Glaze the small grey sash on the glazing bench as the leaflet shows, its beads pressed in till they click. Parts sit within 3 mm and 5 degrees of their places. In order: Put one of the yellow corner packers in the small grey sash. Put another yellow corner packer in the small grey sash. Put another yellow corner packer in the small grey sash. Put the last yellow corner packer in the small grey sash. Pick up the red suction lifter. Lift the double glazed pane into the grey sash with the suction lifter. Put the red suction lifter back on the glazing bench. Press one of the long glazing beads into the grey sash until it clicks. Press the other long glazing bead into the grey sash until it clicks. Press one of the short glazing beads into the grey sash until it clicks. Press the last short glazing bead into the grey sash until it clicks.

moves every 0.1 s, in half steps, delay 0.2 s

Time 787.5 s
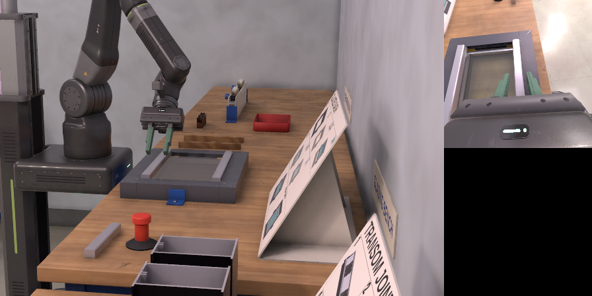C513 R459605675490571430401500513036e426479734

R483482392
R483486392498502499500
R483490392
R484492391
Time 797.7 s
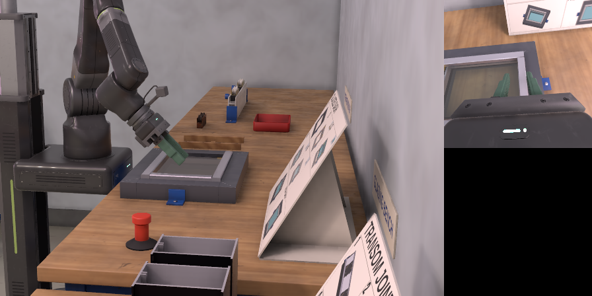C513 R479603649571570491487500401036e420487706

R510486611499498497500
R512492612499496497500
R509496612500496496500
R509498612500496496500
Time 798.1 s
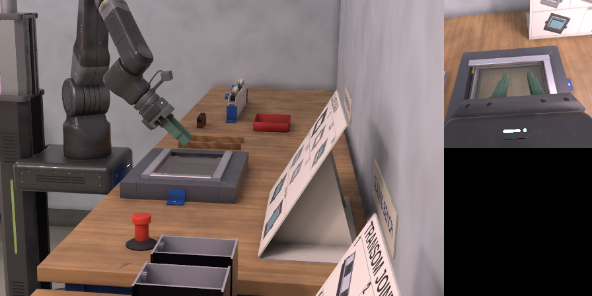C513 R481597671573568492489500401040e416480723

R511502613
R512506612499496497500
R510510611500496496500
R510512611502496497500
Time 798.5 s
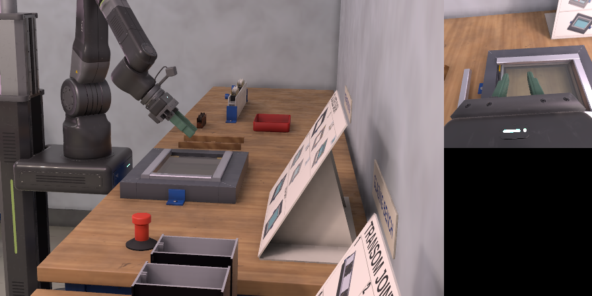C513 R483598695574566493491500400040e413476735

R510516608501496498500
R510518604499496497500
R510520592500496496500
R510520582502496497500
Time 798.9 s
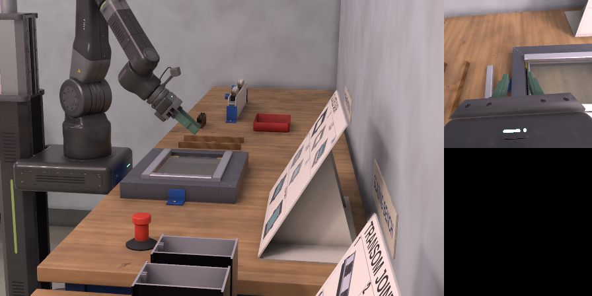C513 R485601719576565495493500400040e411475743

R508520574
R508518566501496498500
R507516549499498497500
R505512534
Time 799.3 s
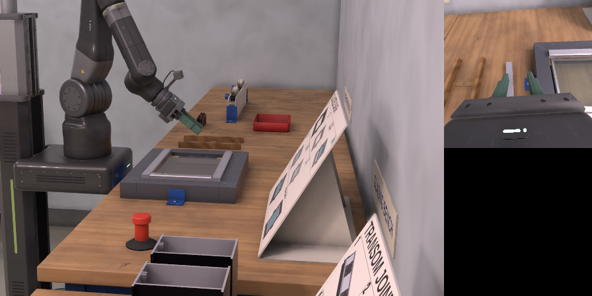C513 R486605736577564496495500400040e416476742

R504506517
R501502506501498498500
hold
hold
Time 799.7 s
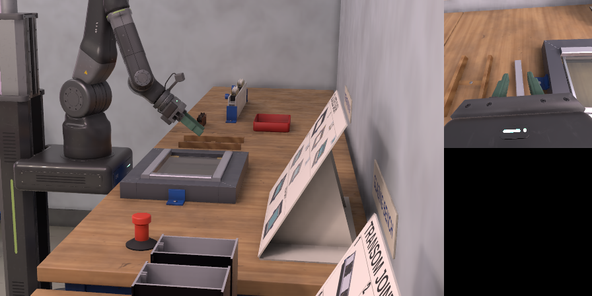C513 R487607742577563496496500400040e423478739

hold
hold
hold
R502500501
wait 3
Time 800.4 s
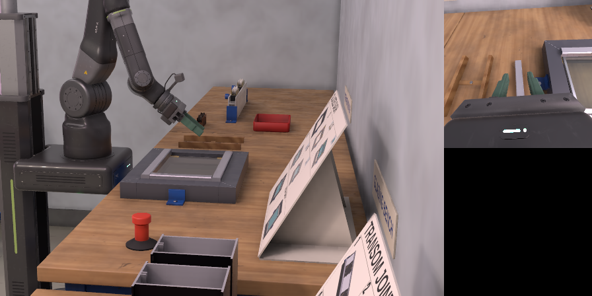C513 R487607742578563497496500400040e424478739

R503514499
R507530500
R511544498
R511546498
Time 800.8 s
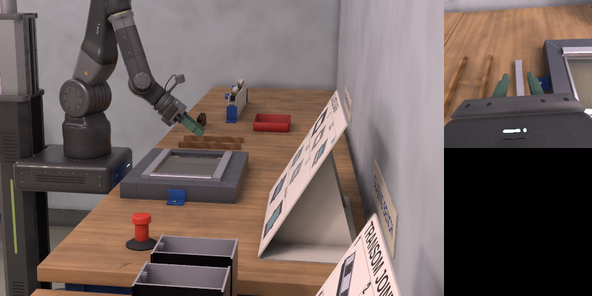C513 R488609742578563497496500400040e427479737

R508540498
R507532500
R504520500
R504512500500500500460
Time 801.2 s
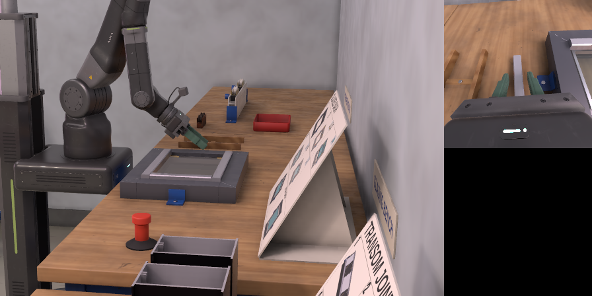C513 R490619742578563497496500400040e448490725

R502506501
R500504500
R499502502
hold
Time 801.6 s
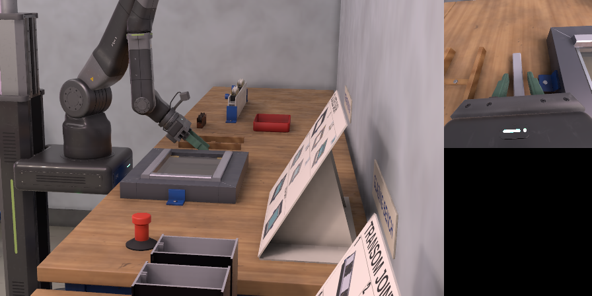C513 R491621742577563497496500400039e452492723

hold
hold
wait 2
R500478500
R500454500501500498500
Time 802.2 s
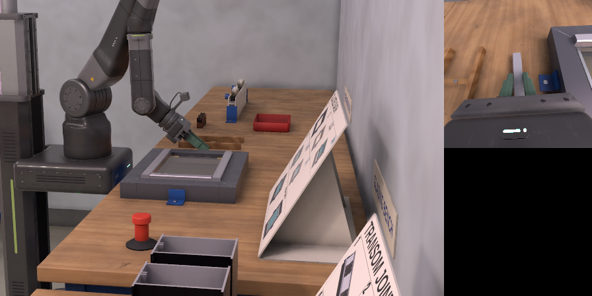C513 R491621742577563497496500400021e452493723

R497438493
R496434483502500501500
R493440470500502500500
R492450460497504501500
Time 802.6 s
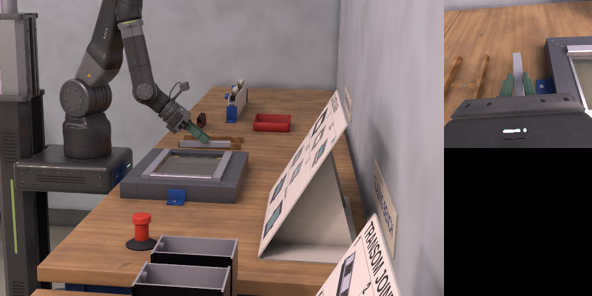C513 R491611741578563498497501400021e438484731

R492462452499506502500
R492468445499506502500
R491478428500506500500
R490490415500508500500
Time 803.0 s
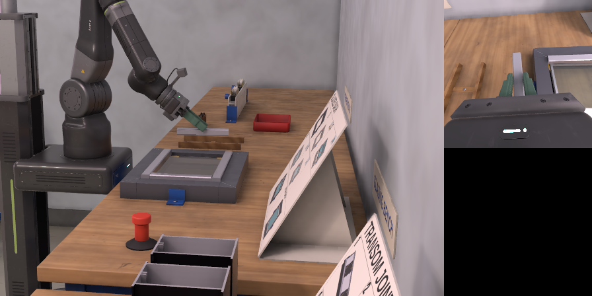C513 R489601732578563496494501400021e415476743

R488510414499508502500
R489528424499506502500
R492530445500504500500
R495520466
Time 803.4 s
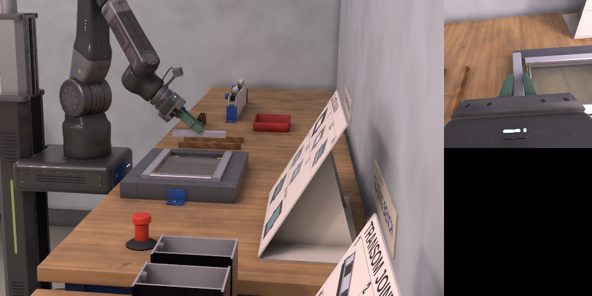C513 R487601714577563492489500401021e412476741

R497510486498502499500
hold
hold
hold
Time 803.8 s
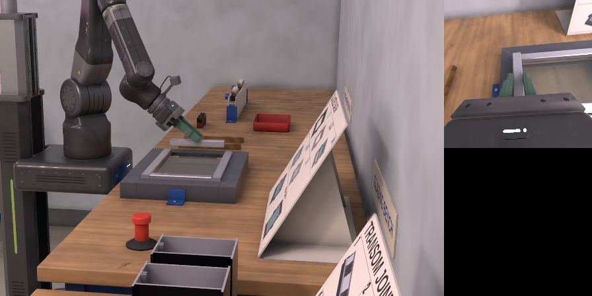C513 R486605708577563490487500401021e418478732

R501510503502500501500
R501522503
R502528501
R500528500
R501522503
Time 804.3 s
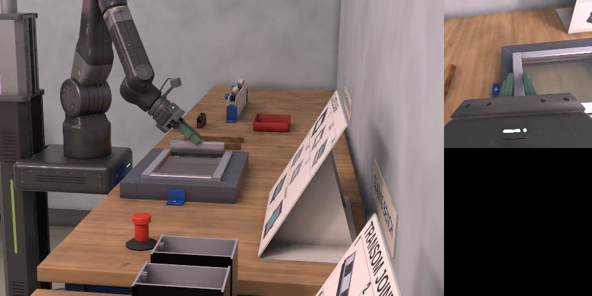C513 R487607708577563490487500401021e421479729

R500516504
R500514504
R498516503
R499518502
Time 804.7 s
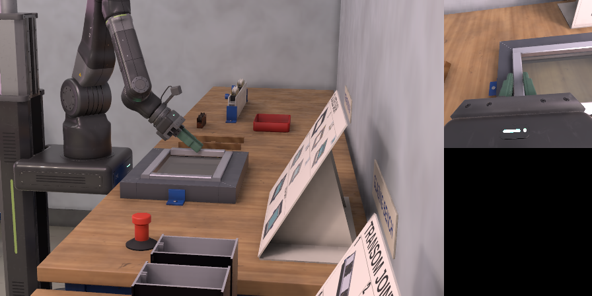C513 R487612708577563490487500401021e426482722

R501522503
R501522503501500506500
hold
hold
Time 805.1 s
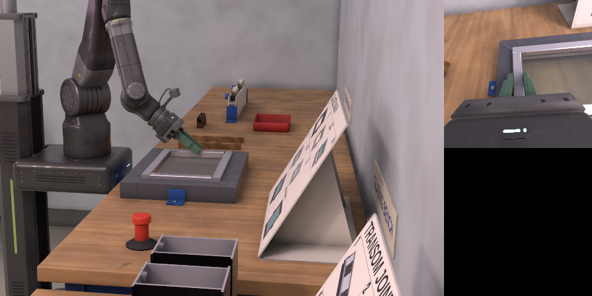C513 R487613708578561490487500401021e428484718

R500510504
R500504504
R500500504
R500496504
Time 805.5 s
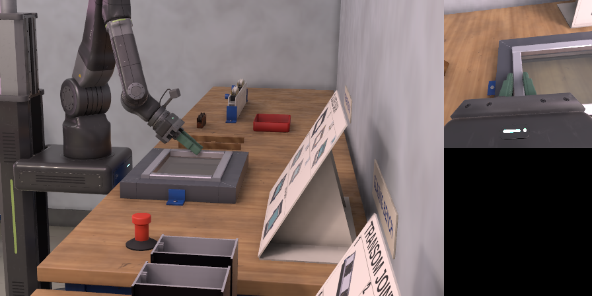C513 R487613708578562490487500401021e428484718

hold
R500494504500500500515
R500496504
R500498504
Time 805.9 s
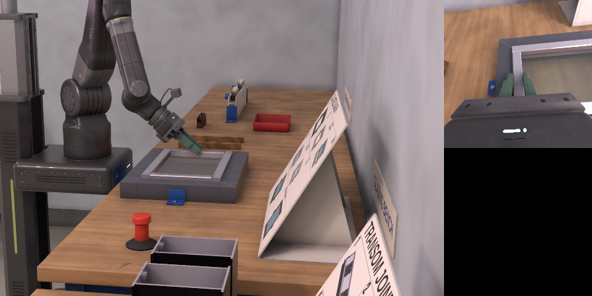C513 R487613708577563490487500401021e427483720

hold
hold
hold
hold
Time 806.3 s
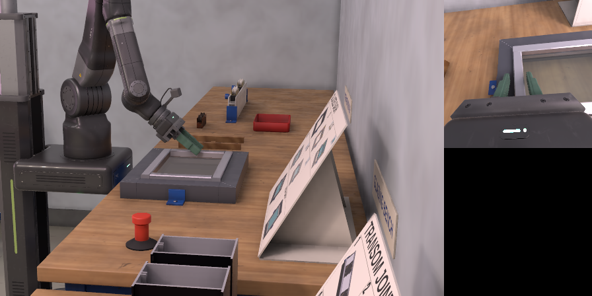C513 R487613709577563490487500401036e427483720

hold
R500478500
R499456502
R497442505502500501500
R494440506502498501540
R489438502500500500540
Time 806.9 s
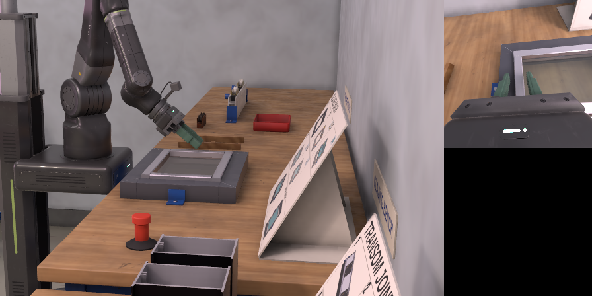C513 R486607709577563490487501401036e423480726

R483440501500500500540
R479438503500500500534
R477438502
R472438503
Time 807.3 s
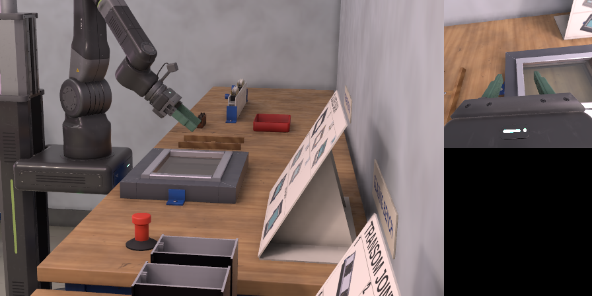C513 R484594709577563492488501401078e408475744

R466436505499502502500
R454434506
R439440506
R425474510
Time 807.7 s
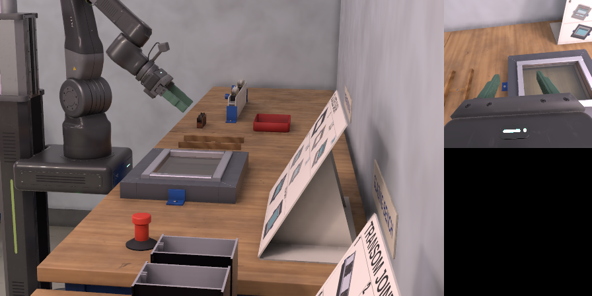C513 R477580710577563491488501401080e389475760

R424510511
R445528508
R472526503
R490516501
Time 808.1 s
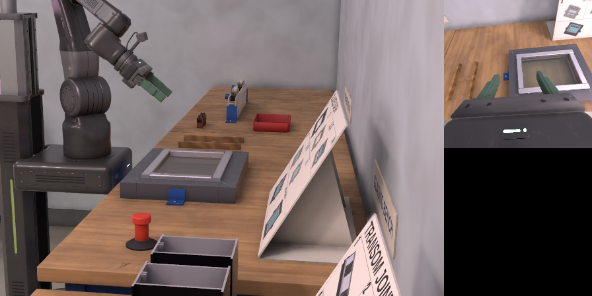C513 R462577712577563490487500401080e376479777

R497508501500500500500
R500502500
hold
hold
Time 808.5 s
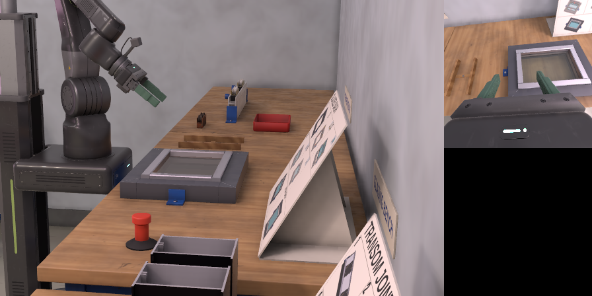C513 R459579712577563490487500401080e379479779

hold
hold
R501502498
hold
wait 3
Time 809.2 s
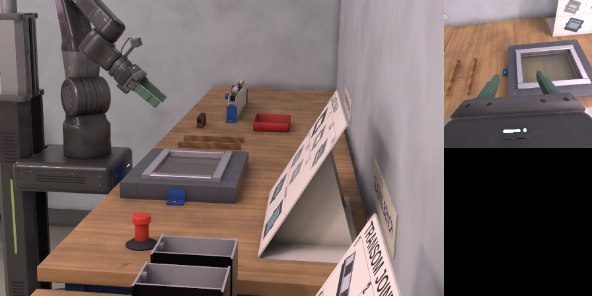C513 R459580712577563490487500401080e380479778

hold
hold
hold
hold
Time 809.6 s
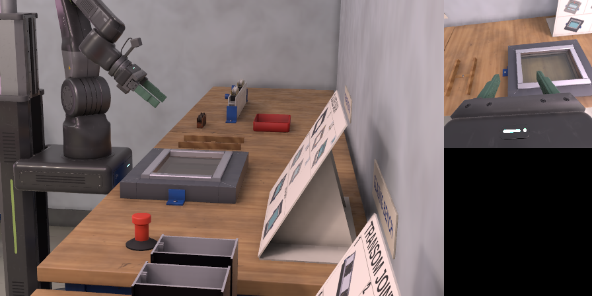C513 R459580712577563490487500401080e380479778

hold
hold
hold
hold
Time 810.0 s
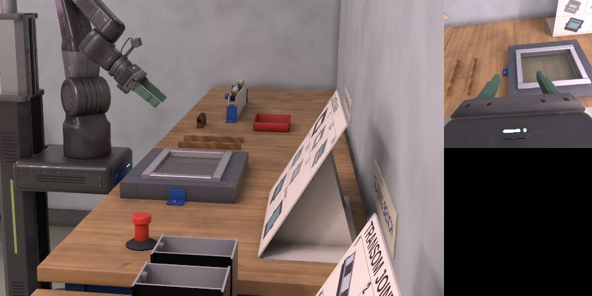C513 R459580712577563490487500401080e380479778

done
